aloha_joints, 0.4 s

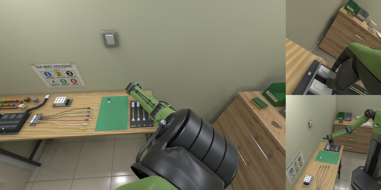R joints 20 34 57 -103 124, 380 -540 826, 1 -3 -100, -80 -60 1, 11, tips 15 28 124, 15 66 126, 7 43 71, -10 40 63. Torso joints 796. Head -55 48. Camera 95 -65 1550, 38 -55 -74, -82 -57 0
[0.346, 0.590, 0.997, -1.791, 2.173, 0.12, 0.015, 0.028, 0.124, 0.015, 0.066, 0.126, 0.007, 0.043, 0.071, -0.010, 0.040, 0.063, 0.796, -0.961, 0.839]

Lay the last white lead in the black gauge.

[0.344, 0.586, 0.992, -1.785, 2.177, 0.16, 0.015, 0.024, 0.125, 0.015, 0.066, 0.126, 0.007, 0.044, 0.071, -0.010, 0.040, 0.063, 0.819, -0.960, 0.838]
